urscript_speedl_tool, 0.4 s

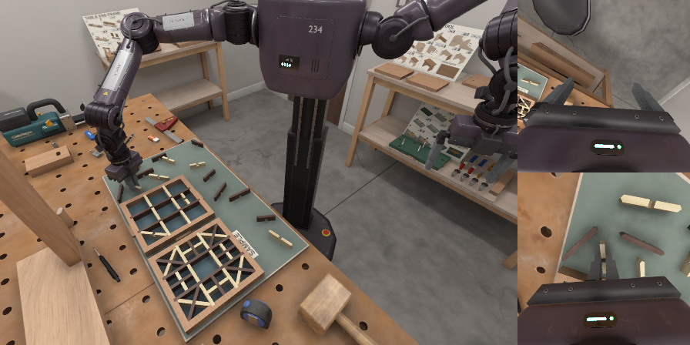R -455 669 660, 0 100 0, 38 0 93, 7. L 441 411 442, 0 100 0, 92 0 -38, 110. Base. Camera 702, -1 68 73, 100 2 0

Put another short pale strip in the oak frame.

speedl(in_tool([-0.002, -0.002, -0.057, 0.00, 0.00, 0.01]), a=5) # right
rq_move(254) # right
speedl(in_tool([0.000, 0.000, 0.000, 0.00, 0.00, 0.00]), a=5) # left
rq_move(0) # left
set_base([0.000, 0.000, 0.000])
